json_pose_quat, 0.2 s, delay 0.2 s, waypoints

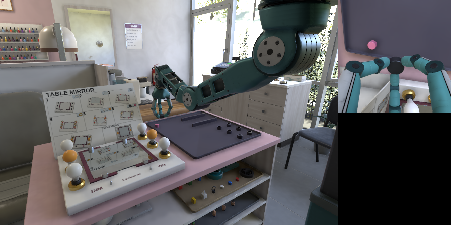R 703 -18 100, 1 0 -100, -95 31 -1, 26, tips 0 -19 151, 19 11 152, -19 11 152. Base. Camera -174 456 427, 82 -49 -30, -52 -86 -2
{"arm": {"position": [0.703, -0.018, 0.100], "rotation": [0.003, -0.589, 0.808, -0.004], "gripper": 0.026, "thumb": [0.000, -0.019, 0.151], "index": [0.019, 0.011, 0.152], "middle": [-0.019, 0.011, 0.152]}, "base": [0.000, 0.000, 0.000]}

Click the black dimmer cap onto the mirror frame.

{"arm": {"position": [0.636, 0.055, 0.129], "rotation": [-0.001, -0.623, 0.782, -0.001], "gripper": 0.012, "thumb": [0.000, -0.009, 0.147], "index": [0.004, 0.003, 0.144], "middle": [-0.005, 0.003, 0.145]}}
